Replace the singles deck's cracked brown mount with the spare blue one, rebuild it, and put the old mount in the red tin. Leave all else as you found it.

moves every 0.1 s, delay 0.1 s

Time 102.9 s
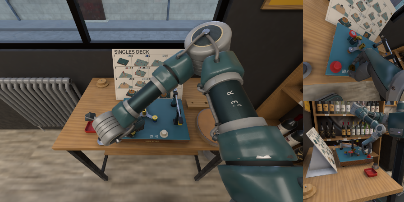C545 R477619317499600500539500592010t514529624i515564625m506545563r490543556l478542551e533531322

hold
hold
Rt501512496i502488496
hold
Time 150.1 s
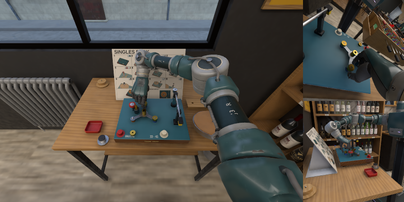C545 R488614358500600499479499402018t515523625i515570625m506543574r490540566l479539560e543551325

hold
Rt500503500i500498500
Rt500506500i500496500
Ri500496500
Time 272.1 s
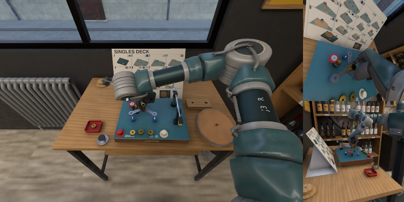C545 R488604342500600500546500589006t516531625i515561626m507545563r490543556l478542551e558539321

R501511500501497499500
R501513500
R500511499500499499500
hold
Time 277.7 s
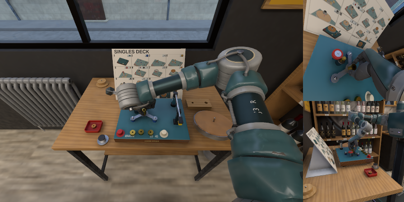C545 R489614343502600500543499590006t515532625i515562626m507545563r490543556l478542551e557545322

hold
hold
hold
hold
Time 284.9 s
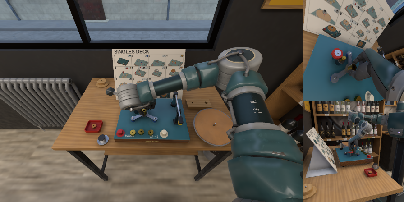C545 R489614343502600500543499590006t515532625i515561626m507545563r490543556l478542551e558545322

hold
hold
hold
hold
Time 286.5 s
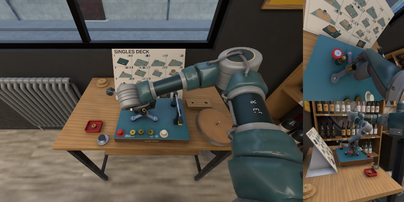C545 R489614343502600500543499590006t515532625i515561626m507545563r490543556l478542551e558545322

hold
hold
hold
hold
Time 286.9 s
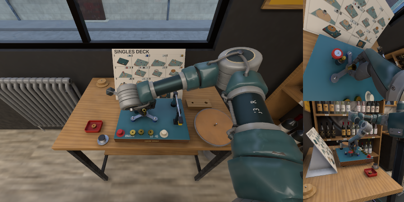C545 R489614343502600500543499590006t515532625i515561626m507545563r490543556l478542551e558545322

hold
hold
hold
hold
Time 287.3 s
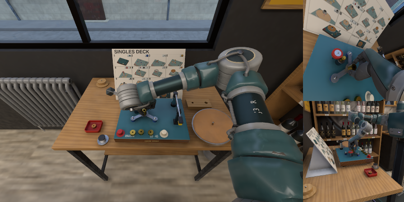C545 R489614343502600500543499590006t515532625i515561626m507545563r490543556l478542551e558545322

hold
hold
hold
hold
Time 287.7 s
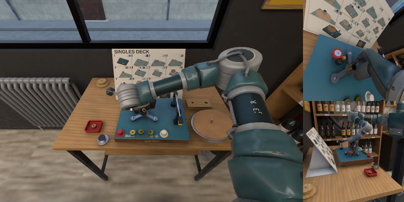C545 R489614343502600500543499590006t515532625i515561626m507545563r490543556l478542551e558545322

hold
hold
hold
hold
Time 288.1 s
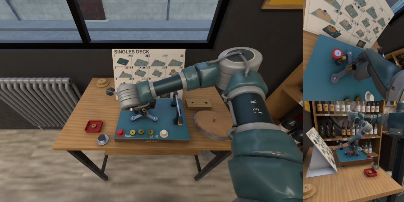C545 R489614343502600500543499590006t515532625i515561626m507545563r490543556l478542551e558545322

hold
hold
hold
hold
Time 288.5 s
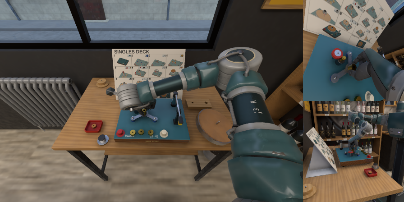C545 R489614343502600500543499590006t515532625i515561626m507545563r490543556l478542551e558545322

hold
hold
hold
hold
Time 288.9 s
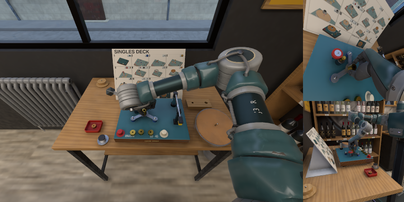C545 R489614343502600500543499590006t515532625i515561626m507545563r490543556l478542551e558545322

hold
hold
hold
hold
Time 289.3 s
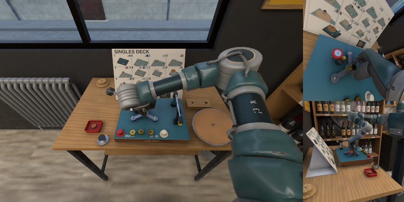C545 R489614343502600500543499590006t515532625i515561626m507545563r490543556l478542551e558545322

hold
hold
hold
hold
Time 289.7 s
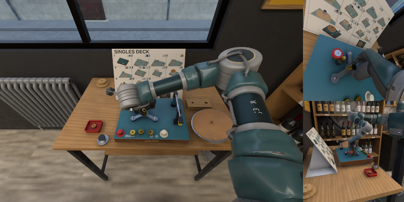C545 R489614343502600500543499590006t515532625i515561626m507545563r490543556l478542551e558545322

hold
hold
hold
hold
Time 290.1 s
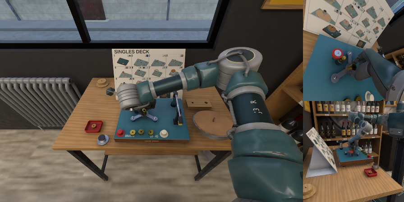C545 R489614343502600500543499590006t515532625i515561626m507545563r490543556l478542551e558545322

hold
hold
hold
Rt501516494i502485495
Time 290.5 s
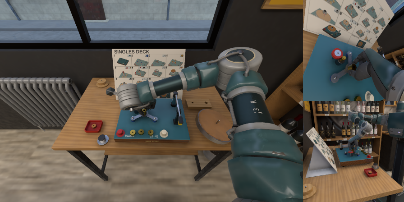C545 R489614343502600500543499590006t515532625i515561626m507545563r490543556l478542551e558545322

hold
hold
hold
hold
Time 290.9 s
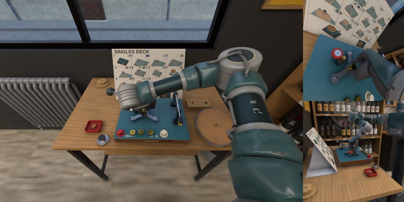C545 R489614343502600500543499590006t516532624i515561626m507545563r490543556l478542551e558545322

hold
hold
hold
hold
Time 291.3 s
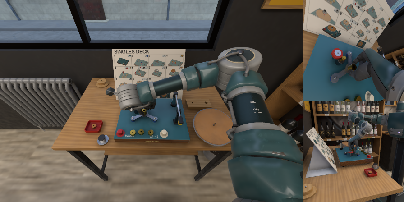C545 R489614343502600500543499590006t516532624i515561626m507545563r490543556l478542551e558545322

hold
hold
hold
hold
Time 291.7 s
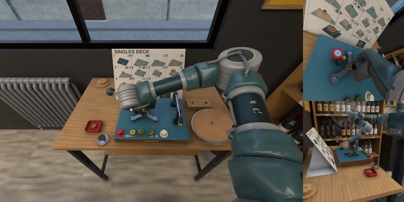C545 R489614343502600500543499590006t516532624i515561626m507545563r490543556l478542551e558545322

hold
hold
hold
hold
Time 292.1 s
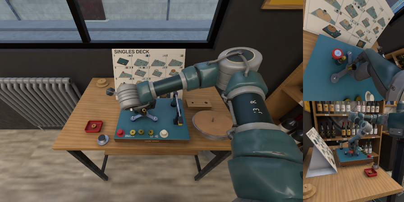C545 R489614343502600500543499590006t516532624i515561626m507545563r490543556l478542551e558545322

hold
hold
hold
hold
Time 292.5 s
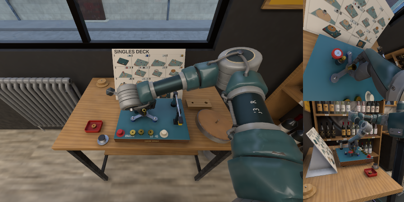C545 R489614343502600500543499590006t516532624i515561626m507545563r490543556l478542551e558545322

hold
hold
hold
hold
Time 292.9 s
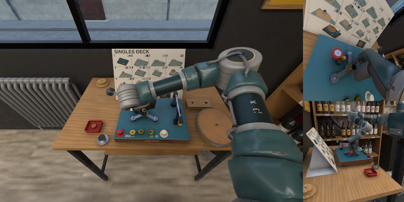C545 R489614343502600500543499590006t516532624i515561626m507545563r490543556l478542551e558545322

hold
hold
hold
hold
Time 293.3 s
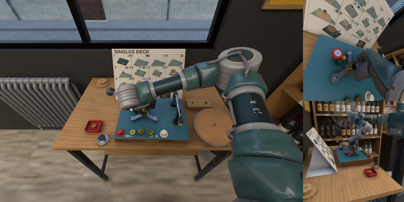C545 R489614343502600500543499590006t516532624i515561626m507545563r490543556l478542551e558545322

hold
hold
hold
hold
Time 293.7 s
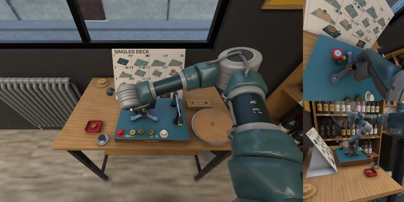C545 R489614343502600500543499590006t516532624i515561626m507545563r490543556l478542551e558545322

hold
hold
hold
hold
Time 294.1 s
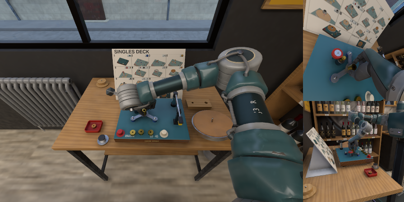C545 R489614343502600500543499590006t516532624i515561626m507545563r490543556l478542551e558545322

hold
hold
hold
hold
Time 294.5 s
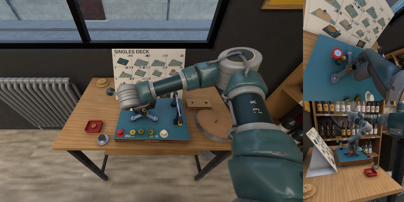C545 R489614343502600500543499590006t516532624i515561626m507545563r490543556l478542551e558545322

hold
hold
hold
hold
